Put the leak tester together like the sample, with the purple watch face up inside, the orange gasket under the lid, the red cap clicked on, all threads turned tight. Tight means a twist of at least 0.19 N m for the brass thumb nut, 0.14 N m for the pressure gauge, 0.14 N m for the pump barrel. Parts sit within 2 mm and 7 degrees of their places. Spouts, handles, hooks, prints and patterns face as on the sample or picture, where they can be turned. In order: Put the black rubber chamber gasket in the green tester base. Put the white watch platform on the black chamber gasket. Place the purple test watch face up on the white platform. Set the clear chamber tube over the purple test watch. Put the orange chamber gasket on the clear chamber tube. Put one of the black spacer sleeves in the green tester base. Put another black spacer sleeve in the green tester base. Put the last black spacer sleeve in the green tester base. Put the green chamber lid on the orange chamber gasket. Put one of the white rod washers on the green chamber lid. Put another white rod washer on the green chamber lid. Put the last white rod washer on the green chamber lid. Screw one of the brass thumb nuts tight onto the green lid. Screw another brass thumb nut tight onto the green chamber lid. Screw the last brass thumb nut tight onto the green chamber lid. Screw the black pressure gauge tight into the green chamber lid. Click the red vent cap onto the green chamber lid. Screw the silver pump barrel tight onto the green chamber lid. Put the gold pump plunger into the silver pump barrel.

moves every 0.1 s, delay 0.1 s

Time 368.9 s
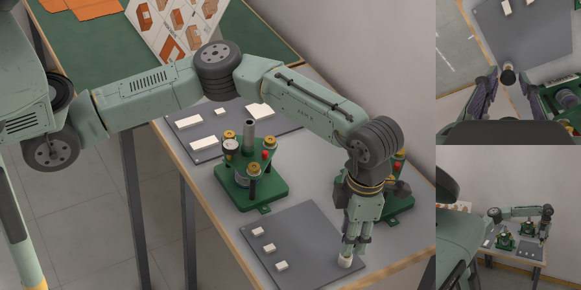C544 R564730431500600500493500600041e503683495

R500500500
hold
hold
hold
hold
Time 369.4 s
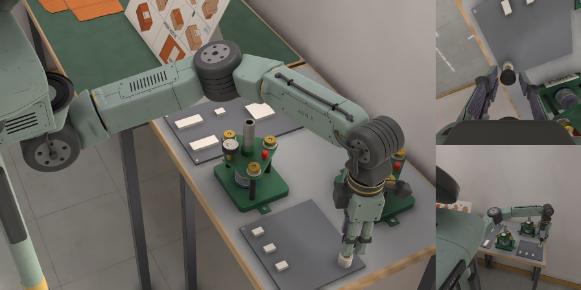C544 R564730431500600500493500600037e503683495

hold
hold
hold
R500499500
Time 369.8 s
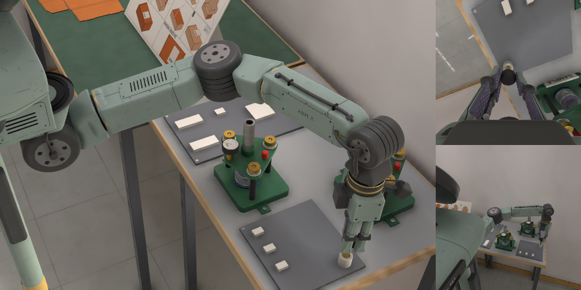C544 R564730431500600500493500600028e503683495

R500491500
R500481500e497489497
R498473502e496484497
R494468506e494484502
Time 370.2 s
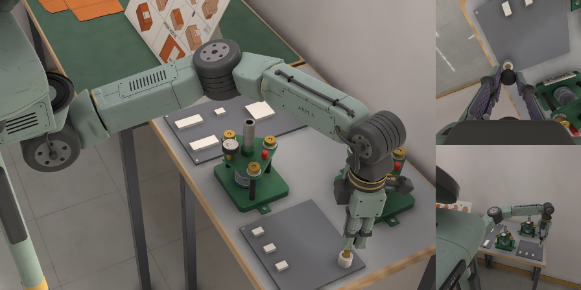C544 R564723431500600500493500600028e502679494

R485467517e489483516
R476468527e484483529
R472470533e481485535
R470472534e479486535
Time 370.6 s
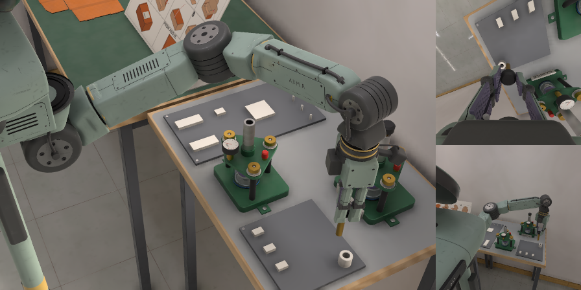C544 R555709441501600500493500600028e495671505

R470473534e477486533
R470473535e475487531
R470473534e475489529
R470473534e474489528
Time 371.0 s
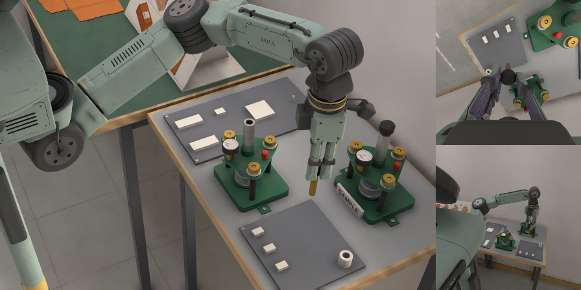C544 R544699454501600500493500600028e485666519

R470473534e473489526
R470473535e472491524
R470474534e472493522
R470474535e471494522
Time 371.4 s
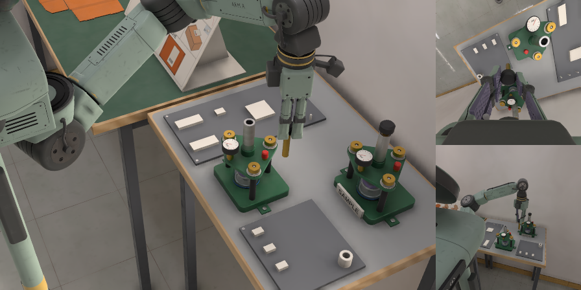C544 R529685471501600500493500600028e472662530

R470479534e471496521
R472486532e470496520
R482500521e479501515
R491512510e490506511
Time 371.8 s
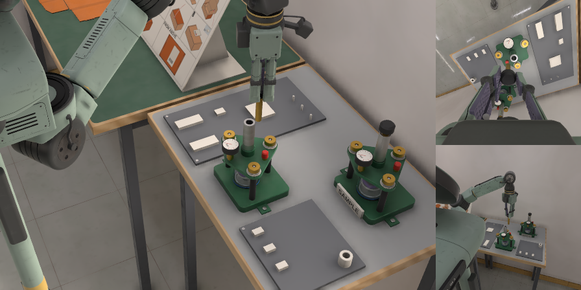C544 R519679483501600500493500600028e461661539

R497512503
hold
R500500500
hold
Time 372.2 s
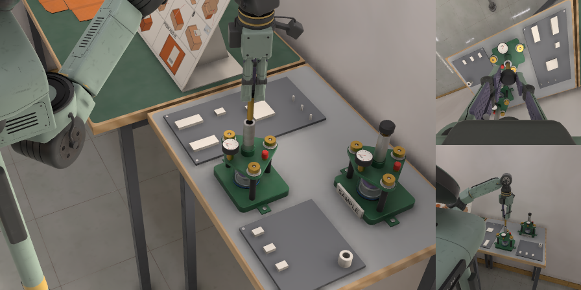C544 R518683484500600500493500600028e460662540

hold
R501502500
R501505500501500500500
R500506500
R500506500
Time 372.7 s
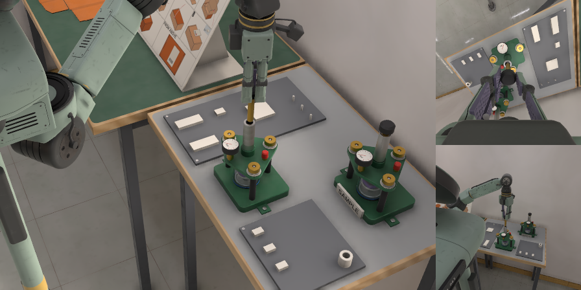C544 R518684484500600501493499600028e460663541

R500507500
R500510500
R500517500e498507505
R500523500e497508506
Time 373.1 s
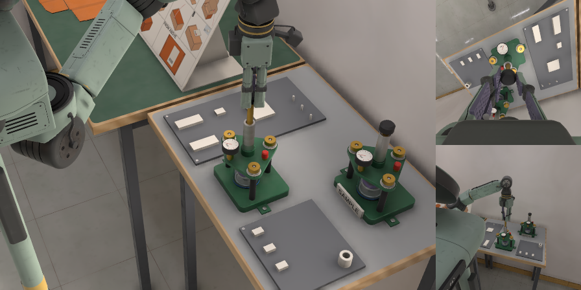C544 R517690484500600501493499600028e460665542

R501526501e498511507
R501525501e499512507
R501519501
R501513500
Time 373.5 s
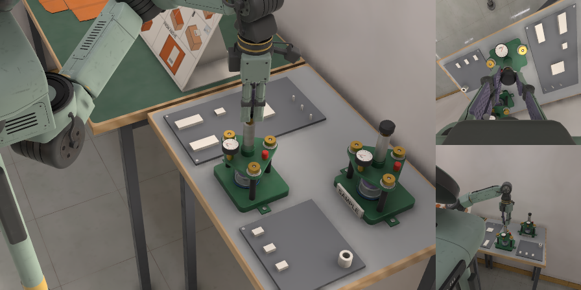C544 R518698484500600501493499600028e460669544

R500509500
R500507501
R501505501
hold
